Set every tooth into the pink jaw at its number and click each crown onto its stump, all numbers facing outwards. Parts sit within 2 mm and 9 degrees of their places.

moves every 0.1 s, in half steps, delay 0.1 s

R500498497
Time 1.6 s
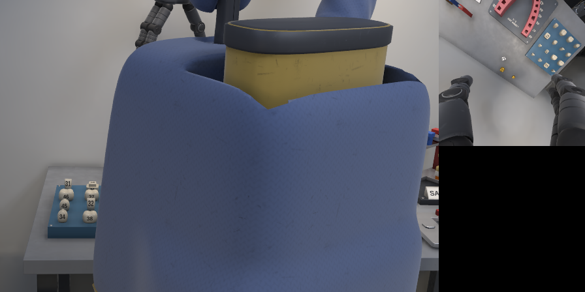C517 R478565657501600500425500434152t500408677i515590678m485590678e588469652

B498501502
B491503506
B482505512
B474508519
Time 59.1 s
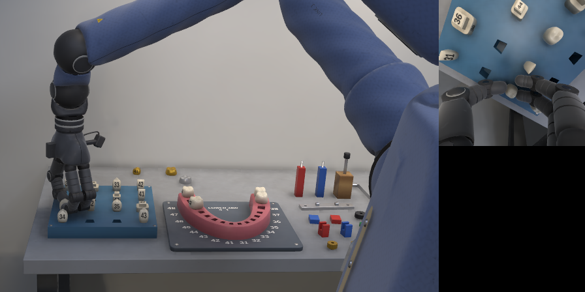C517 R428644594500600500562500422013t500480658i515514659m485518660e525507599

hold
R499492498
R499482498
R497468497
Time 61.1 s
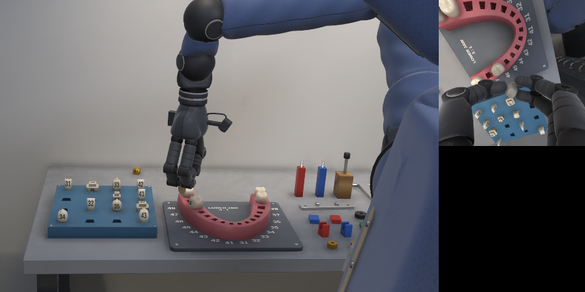C517 R494625592499600500466499406013t500480659i515514659m485518660e596521619

R530542496500514497500e538532506
R512538498e521512501
R502524499e510508500
R497514500e510506500
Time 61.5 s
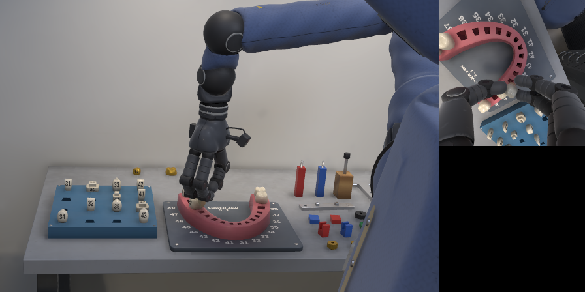C517 R503633591500600500454500411013t500480659i515514659m485518660e603525619

Re513508500
hold
hold
hold
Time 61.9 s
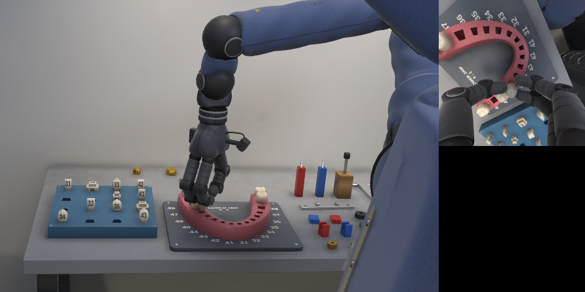C517 R503634591500600500454500411013t500480659i515514659m485518660e602523619

hold
hold
R496500498
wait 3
R494500499e513506500
R494502502502500499500e505496496
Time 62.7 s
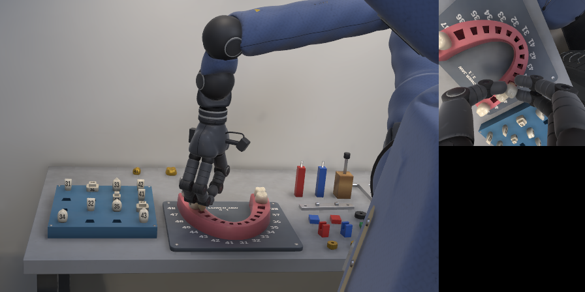C517 R503634591500600500454500411013t500480659i515514659m485518660e602522618

R496506501e505496496
R497510500e509500498
R497512500e512500498
R497512500e510500497
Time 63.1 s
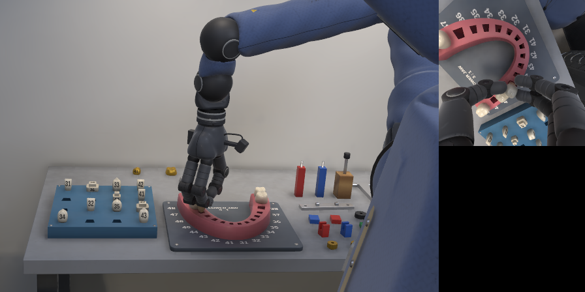C517 R502635592501600500454501411013t500480659i515514659m485518660e600516616

R497512500e510498497
R496510498e507498497
R496510498e507496497
R497512500e509498498
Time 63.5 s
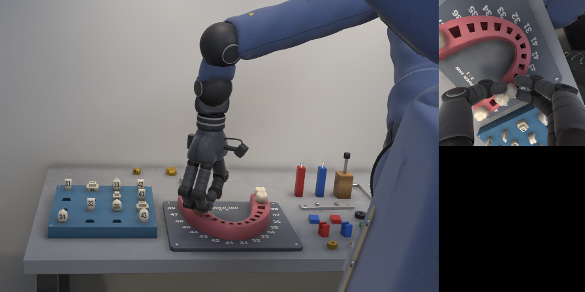C517 R502638592501600500454501411013t500480659i515514659m485517660e598512614

R497512500e511506501
R499512498
hold
R496504498t500503500m500494497
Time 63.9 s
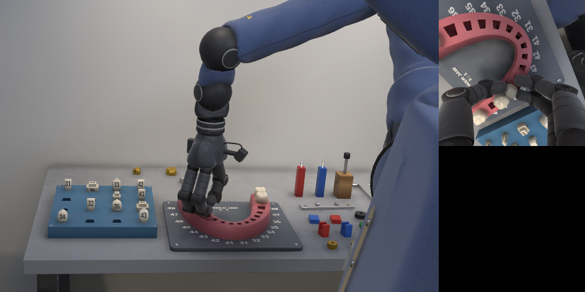C517 R502640592500600500454500411013t500480659i515514659m485517660e597511614

hold
hold
R497500500t500502499m500495498
R497498500t500501499m500498499
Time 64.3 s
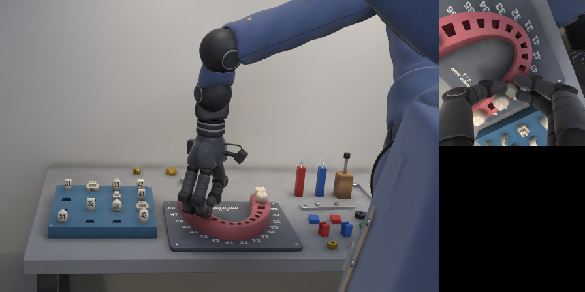C517 R502640592500600500454500411013t500480659i515514659m485517660e597511614

R497496500t500499500m500501500
R496492498i500501500
R496476498t500498500i500502500m500502500
R493458501500498500500t500497500i500504500m500503500
